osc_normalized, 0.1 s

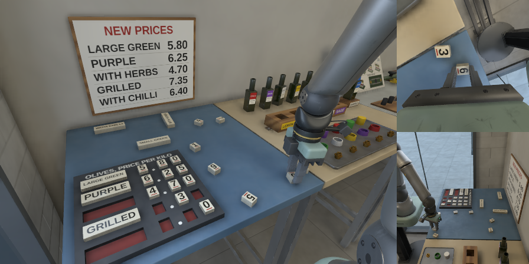R 320 -190 22, 0 0 -100, -92 40 0, 29. Base. Camera 53 264 413, 76 -42 -50, -47 -88 2

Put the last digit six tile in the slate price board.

[-0.001, 0.006, 0.041, 0.002, 0.001, -0.015, 0.65, 0.000, 0.000, 0.000]
